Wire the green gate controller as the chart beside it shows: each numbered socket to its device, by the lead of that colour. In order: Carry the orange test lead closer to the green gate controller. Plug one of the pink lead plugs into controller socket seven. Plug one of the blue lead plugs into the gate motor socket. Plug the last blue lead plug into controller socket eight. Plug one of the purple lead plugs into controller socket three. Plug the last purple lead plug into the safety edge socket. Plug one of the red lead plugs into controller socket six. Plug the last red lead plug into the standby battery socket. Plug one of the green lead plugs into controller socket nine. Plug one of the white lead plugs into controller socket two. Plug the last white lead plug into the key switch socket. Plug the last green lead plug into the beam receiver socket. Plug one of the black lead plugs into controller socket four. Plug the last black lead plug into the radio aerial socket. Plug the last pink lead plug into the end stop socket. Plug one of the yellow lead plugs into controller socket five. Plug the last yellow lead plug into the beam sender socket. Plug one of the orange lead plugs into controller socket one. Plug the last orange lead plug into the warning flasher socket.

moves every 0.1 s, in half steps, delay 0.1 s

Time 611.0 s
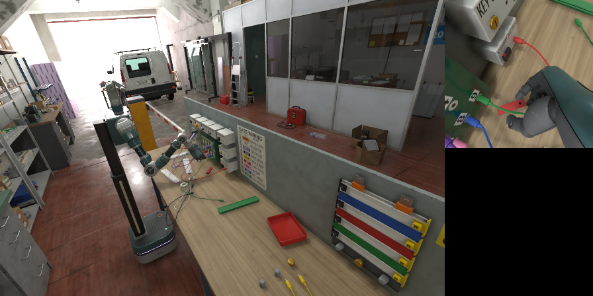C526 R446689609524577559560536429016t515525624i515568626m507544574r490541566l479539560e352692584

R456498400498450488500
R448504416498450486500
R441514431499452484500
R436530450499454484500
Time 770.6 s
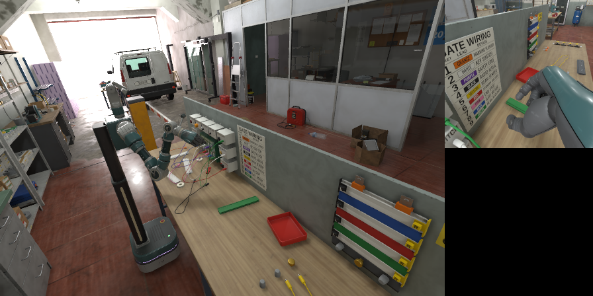C526 R457636552563574524557478421016t515525624i515569625m507543574r490540566l479539559e378680552

R451586454504492511500e419546502
R456606481504492513500e411550516
R459614499504492513500
R458614505504492511500
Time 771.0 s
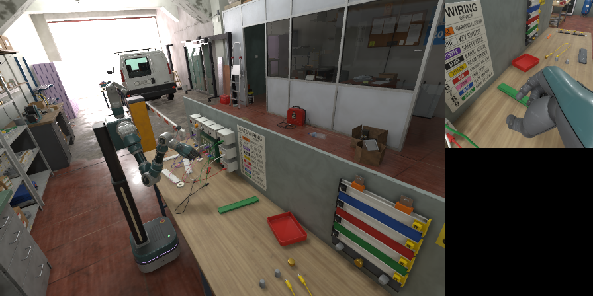C526 R448655544555578530563485424016t515525624i515569625m507543574r490540566l479539559e362690553

R457614508506492511500
R452612506508494511500
R448610503508494511500e389512504
R445608498508494509500e369490459
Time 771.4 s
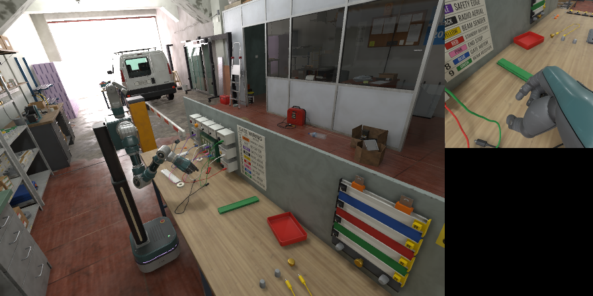C526 R439679545547580537568494427016t515525624i515569625m507543574r490540566l479539559e342698561

R444598492508496509500e368470434
R445584489507496507500e385458435
R458562491505498505500e416460448
R471542495505498503500e444468461
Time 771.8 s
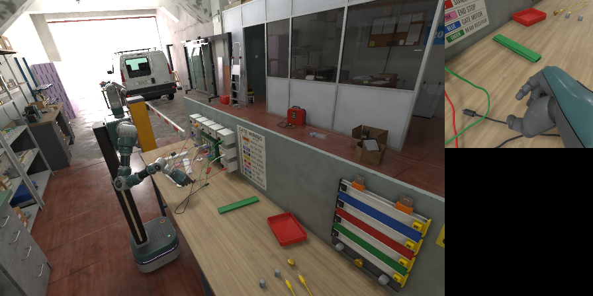C526 R428699544540581543571502429016t515525624i515569625m507543574r490540566l479539559e316693551

R486520499e474482478
Re492492491
hold
hold
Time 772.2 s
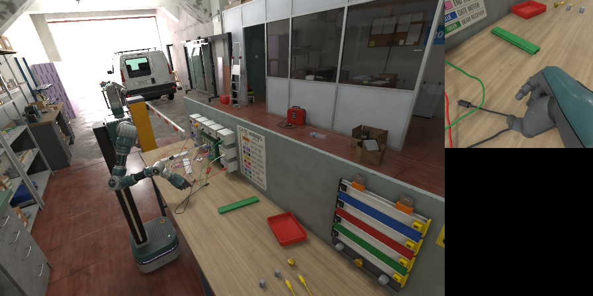C526 R425702543540580544571504430016t515525624i515569625m507543574r490540566l479539559e308689546

hold
hold
R501500504
R503502504
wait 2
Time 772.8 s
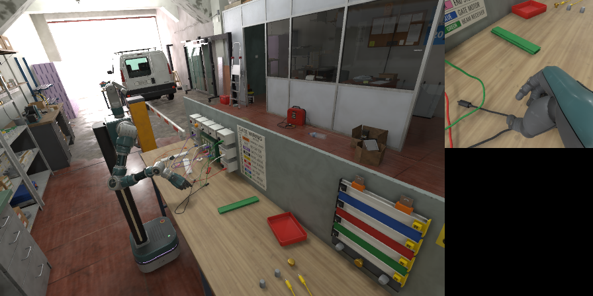C526 R426703543539581544571504430016t515525624i515569625m507543574r490540566l479539559e309689546

hold
R498504511500492500500t500505500i500495500
R500510520500484500500
R501518528500476500500t500505500i500495500
R502522534500470500500t500503499i500497499
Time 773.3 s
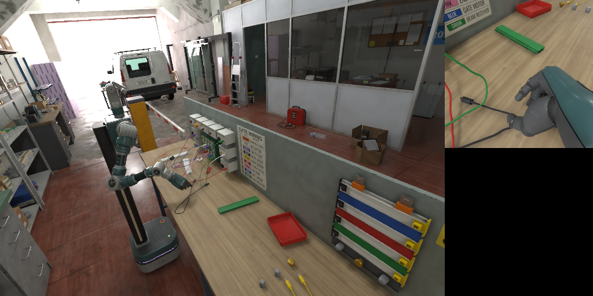C526 R425704545537581546575504434011t515528624i515566625m507543574r490540566l479539559e308688544

R500524536500468500500t500507498i501493498m500500498r500501498l500501498
R500522536500468498500t500499500i500499500m499500500r500501500l500500501
R500522536500468498500t500502500i500497500m499500500r500500499l501500500
R501524538498468500500t501505499i501494499m500500497r500500498l500500498
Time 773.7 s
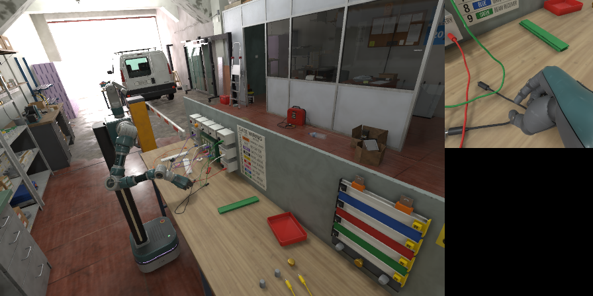C526 R425709552526581553588503452003t515533623i516560624m506543573r490540565l479539558e309685539

R503522538498468500500t500499501i500502501m500500501r500500501l500500501
R503524538500468500500l500500501
R501528538500468500500
R500532536500470500500
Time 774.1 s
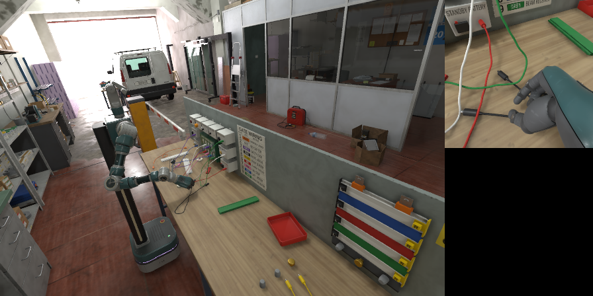C526 R425714560513581557596503474004t515533624i516561625m506543574r490540565l479539559e312681533

R501534528500482500500
R501532518
R499524508
R499512504
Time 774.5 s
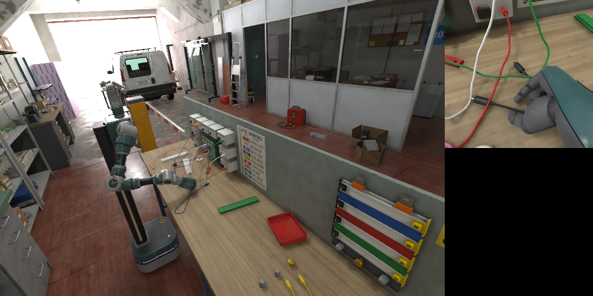C526 R425721566505581558599503488006t515531625i516563626m506543574r490540566l479539559e316681531

R498506502
hold
R498502500500498500500
hold
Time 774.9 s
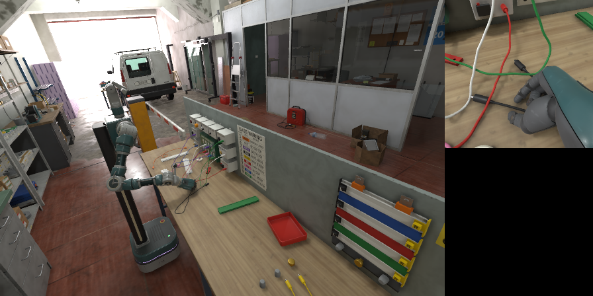C526 R425723566505581558599503487006t515531625i516562626m506543574r490540566l479539559e316682532

Ri499500500
Rt500504500i500497500
R498502502t500506500i500494500
Rt500506500
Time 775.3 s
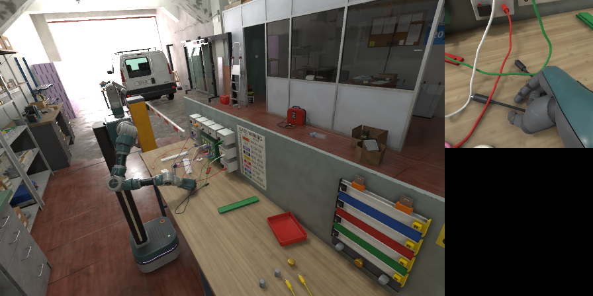C526 R425723566505581558599502488006t515532625i516562626m506543574r490540566l479539559e316681531

R498502502t500505500i501493500
Rt500505500i501493500
Rt500505500i501493499
Rt500506500i501492498
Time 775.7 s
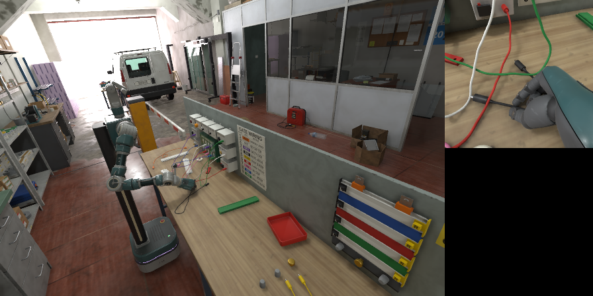C526 R426723566505581558599503488000t515538625i516556626m506543574r490540566l479539559e316681531

R498504502t500508499i501492498
Rt500505498i501494498
Rt500510496i502488496m500500498r500500498l500500499
R499502504t500516494i502483494m500500497r500500497l501500497
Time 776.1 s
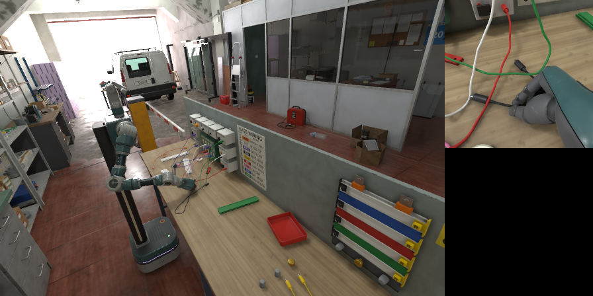C526 R425723566505581558599503488000t516540626i517555626m506543574r490540566l479539559e316681531

Rt500518494i502483494m500500497
R496502501m500500497r500500497l501501497
R494504489m500500497r500500497
R490504475m500500497l500500498
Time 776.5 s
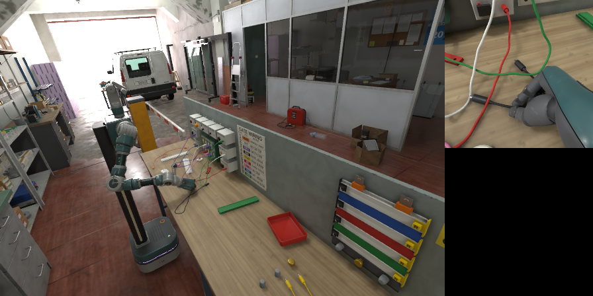C526 R425723566505581558599503488000t516539626i516553626m506543571r490540563l479539556e316681531

R488502468m500500497r500500497l500500498
R488502466m500500497l500500498
R488504466m500500497r500501497l500501498
R486504466m500500497l500501498
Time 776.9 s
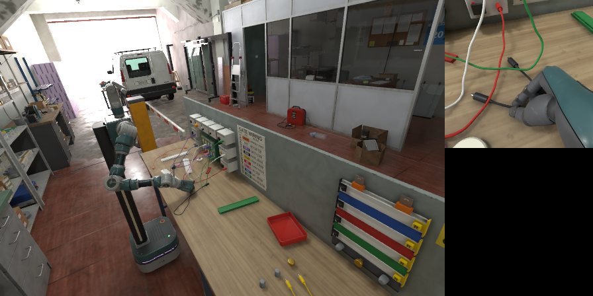C526 R424723560505581559599503488000t516539626i516553626m506544567r490540559l479540554e315679529

R485502464r499501498
R488502466m500501498r499501498l500501499
R488504466l500501499
R488502470r500501499
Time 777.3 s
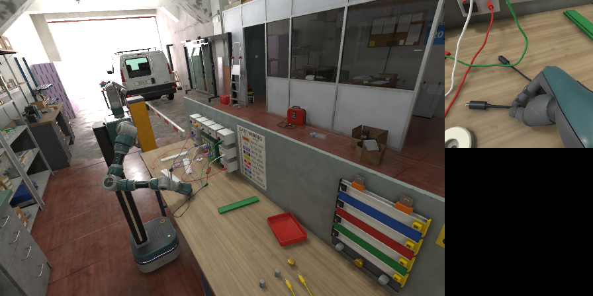C526 R421723553505581559599503488000t516539626i516553626m506544564r490541557l478541552e312677527

R490502479r500501499
hold
hold
Rr500501500
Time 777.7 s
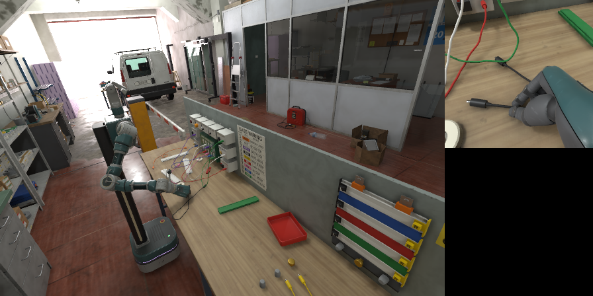C526 R420723548505581559599503488000t516539626i516553626m506545563r490542556l478542551e311675526

hold
R500498502t501516494i503485494
Rt500506497i501495498m500500503r500498502l501499502
Rt499493499i499508499m500498507r500499505l500499504
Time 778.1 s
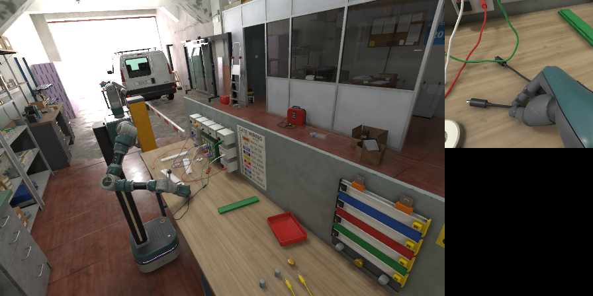C526 R420723548505581558599503488000t516539626i517554626m506545563r490543556l478542551e311675526

R499498504t498486499i497514499m500499507r500498509l501498508
R499488504t499498500i499502500m500501505
R499468508500502500500t500498500i499502500m500501504
R503452518500506500500t500498500i499502500m500500502r500500502
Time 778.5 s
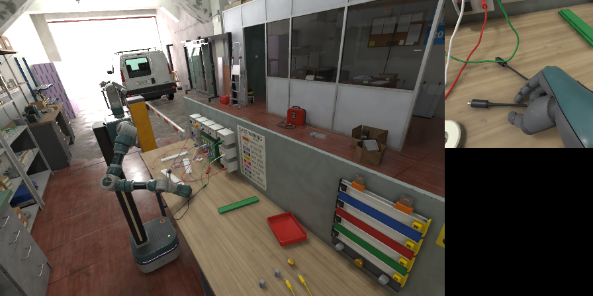C526 R420722549505581558599503488008t515530624i516564626m506544571r490541564l479539558e311675526

R508450535500514500500t500492500i499508500m500500502
R512462543500516500500i500507500m500500501
R507480529m500500501
hold
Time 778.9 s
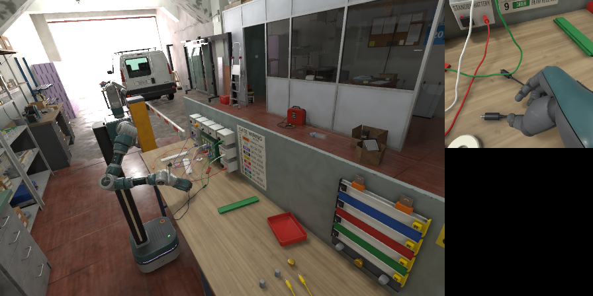C526 R421713554509581558598503480014t515526625i515567626m506544573r490541566l479539559e310675526

hold
hold
hold
hold
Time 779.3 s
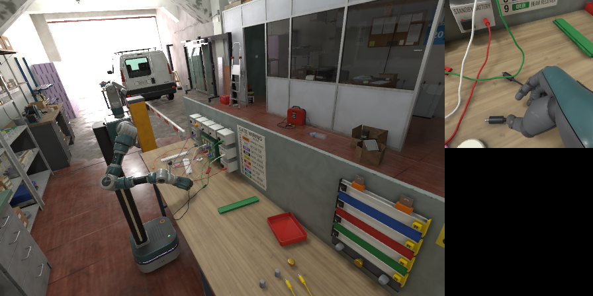C526 R422712555510581558598503479016t515525625i516568626m506544574r490541566l479539559e310675527

R498502502
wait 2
R498500502
hold
Rt500503500i499498500
R499502506500494500500t500505499i500496499
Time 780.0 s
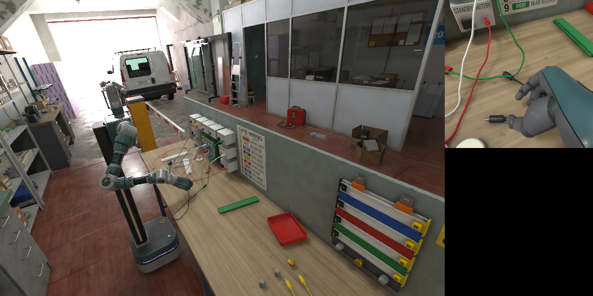C526 R422712555510581558598503479016t515525625i516568626m506544574r490541566l479539559e310675527

R496506513500486500500t500502500i500498500
R496512521498478500500i500499500
R494516525498472500500
R495522527500470500500
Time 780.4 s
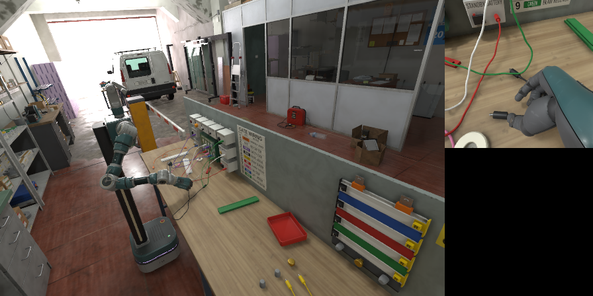C526 R421714558503581558600503491012t515528624i515566626m506544574r490541566l479539559e312674525

R495528529500470500500
R496532523500480500500
R497530515500490500500
R497522507
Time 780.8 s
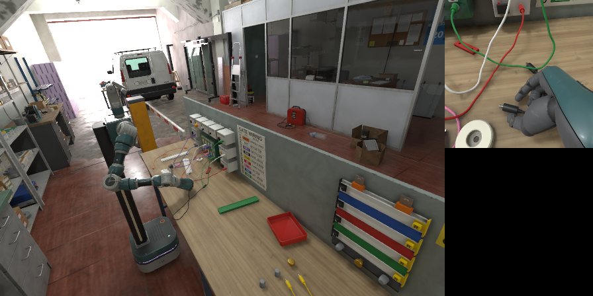C526 R419720563493581558600503508012t515527625i515566626m506544574r490541566l479539559e317674523

R499512504
R498506502
hold
hold
Rt500505500i500496500
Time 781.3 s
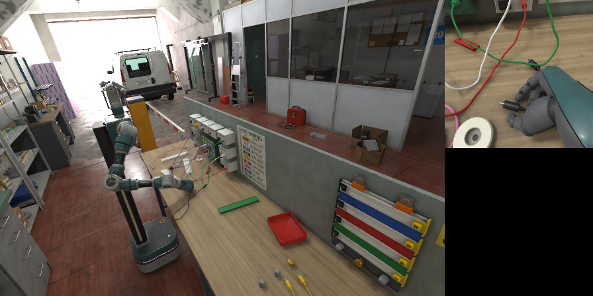C526 R419723563493581558600503509012t515527625i515566625m506544574r490541566l479539559e317675524

Ri500495500
Rt500505500i500495500
Rt500505500i500494500
Rt500505500i500494500
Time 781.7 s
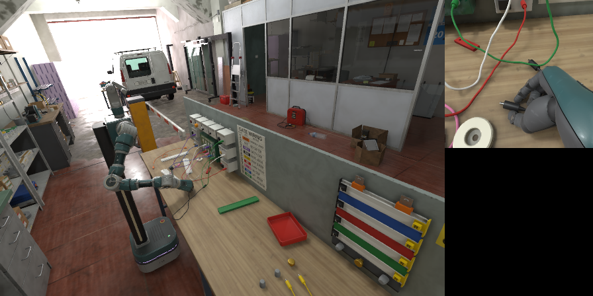C526 R419723563493581558600503509005t515533625i516562626m506544574r490541566l479539559e317675524

Rt500505500i501493500
Rt501504498i501495498
Rt501508497i502491496m500500498r500500498l500500498
Rt501512496i502488495m500500497r500500497
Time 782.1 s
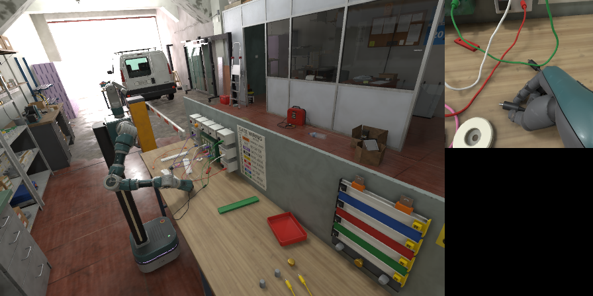C526 R419723563493581558600503509003t515534625i516560626m506544574r490541566l479539559e317675524

Rt501510497i501490497m500500497l500500497
Rt501509497i501492497m500500497r500500497
Rt501510497i501491497m500500497r500500497l501501498
Rt501511496i501489496m500500497l501501498
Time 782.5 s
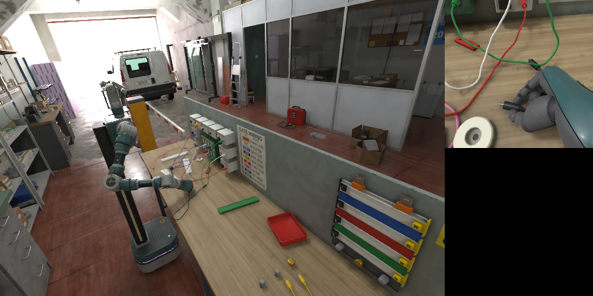C526 R419723563492581558600503509002t515535624i516559625m506544570r490541562l479540556e317675524

Rt501510497i501490497m500500497r500500497l501501498
Rt501511497i501489497m500500497l500500498
R500492502500502500500t502516495i503485495m500500497r500501497l500500498
R504472501502504500500t502521492i503480492m500500497l500500498
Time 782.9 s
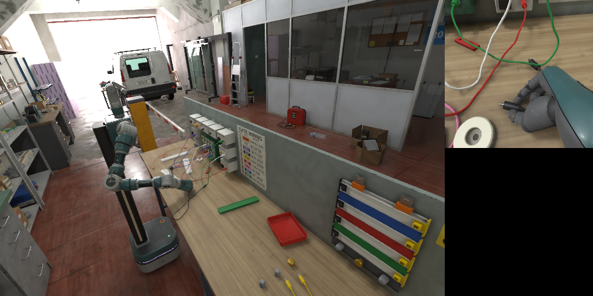C526 R419723563492581558600503509002t515534624i516559626m506544566r490541559l479541554e317675524

R508446509506512499500t502516494i503484494m500500497r500501498
R514428522512522498500t501510497i502490497m500501498r499501498l500501498
R517424536518532497500t501509497
R520428543520536496500i501491497r499501499
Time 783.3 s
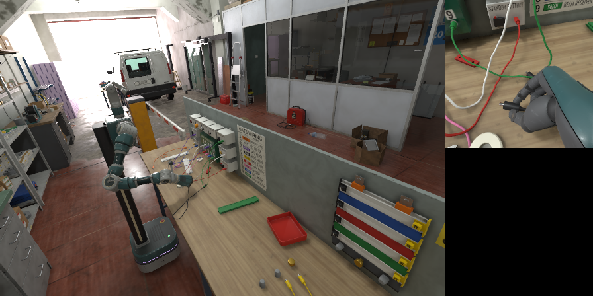C526 R422711566500578563600502497002t515535624i516559626m506545563r490542556l479541551e315674524

R521434547520538498500
R521440549518538499500
R520446555516536499500
R523450561513534502500
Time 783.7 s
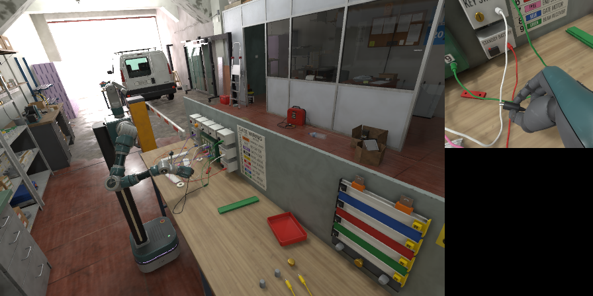C526 R426697576519568570596503471002t515535624i516559626m506545563r490542556l478542551e313681532

R524454567509534506500
R527458572506532509500t502512496i502489496r500501500
R528462576502530512500t502514496i502486495
R531464580500530512500t503516495i503484494
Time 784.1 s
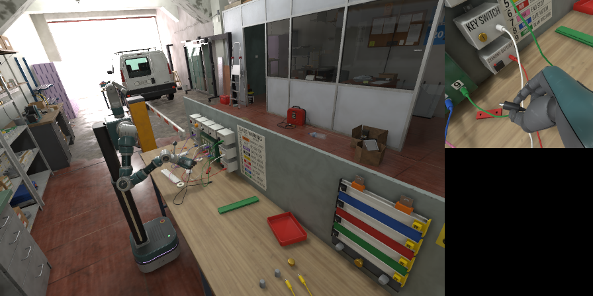C526 R432688590533565568586509450002t515535624i516559625m506545563r490543556l478542551e321693548

R531464582500532514500t502518493i503482493
R530464586499532514500t503520492i504480492e611514576
R525472585497534517500t503521492e612500569
R523488581491536520500i503479491e607490566
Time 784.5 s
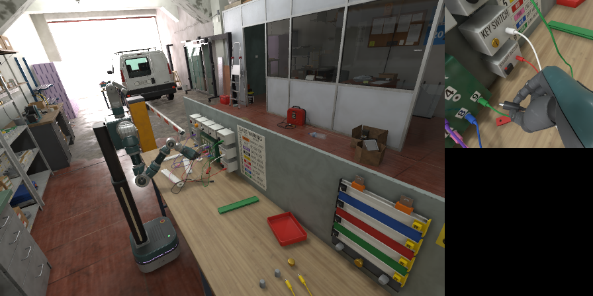C526 R439681607541569560571517432001t515536624i518559626m506545563r490543556l478542551e341699566

R522502579489534520500e599482566
R533512571489526516500e583478564
R539516558492518512500t504518493i503481492e560480560
R538512540495508507500t504516494i503483493
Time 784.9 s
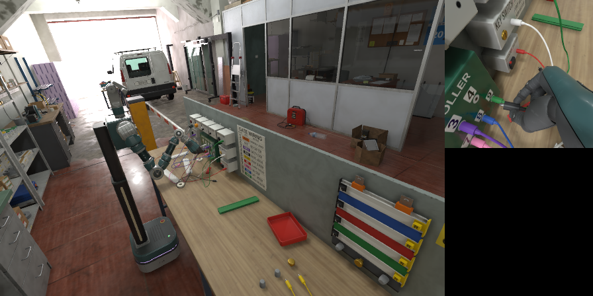C526 R446682622543578545551520417001t514536624i516559625m506545563r490543556l478542551e361696580

R526504522t503510497i502489496m500500499r500500499
R512500508t503509497i502491497
Ri501491497
R496498501500500500500t501510497
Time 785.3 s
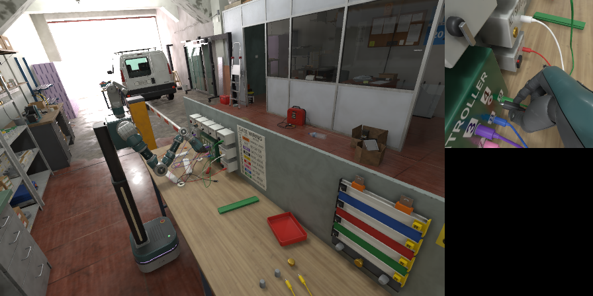C526 R451683626543579543549520415002t516535624i516559625m507545562r490543556l478542551e367694587

hold
hold
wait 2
R496498499
hold
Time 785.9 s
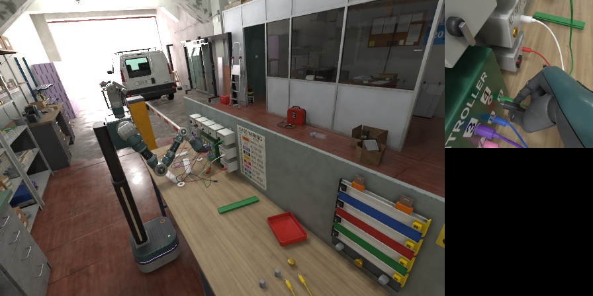C526 R451683626543579543549520415002t516535624i516559625m507545562r490543555l478542551e367694587

hold
hold
R503498506498502502500
R510498510497506507500t501510497
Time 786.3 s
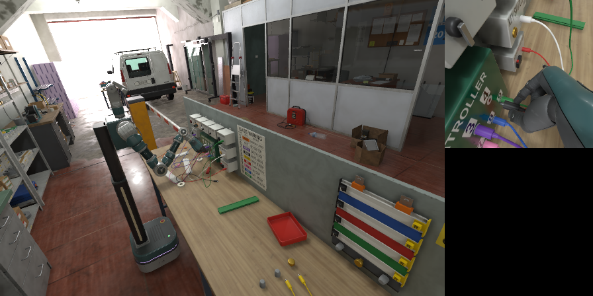C526 R451683625543579543549520415002t516535624i516559625m507545562r490543555l478542551e367694587

R514498512
R512498510
R507498507
R505498505
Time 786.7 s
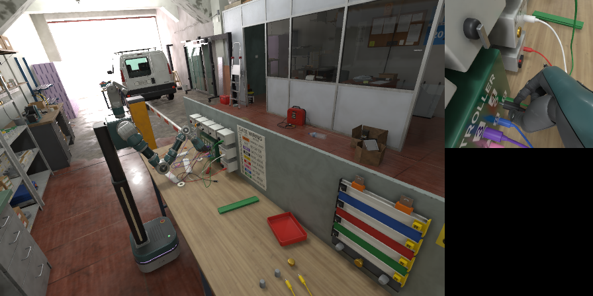C526 R454683628541581541546521414002t516535624i516559625m507545562r490543555l478542551e370692590

R505498503
R505498503
R503498504
hold
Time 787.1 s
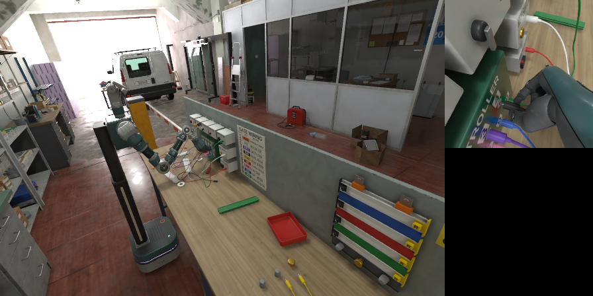C526 R455683628541581541546521414002t515535624i516559625m507545562r490543555l478542551e371692591

hold
R501500504
hold
R501498504i502490497
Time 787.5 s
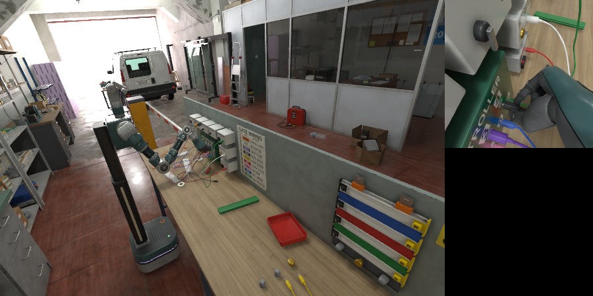C526 R455683628541581541546521414002t515535624i516559625m507545562r490543555l478542551e371691591

Rt502512496i502488496m500500501
Rt502514496i502486495
Rt503516495i503483494
Rt503518494i503481493
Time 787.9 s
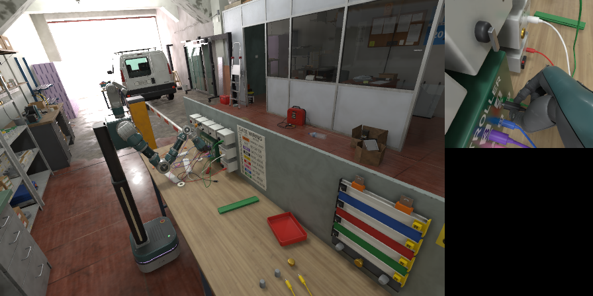C526 R456683628541581541546521414002t514535624i516559625m507545563r490543555l478542551e372691591

Rt504520493i504479492
R501500504
R503500506
R505498507t503518493i501478491
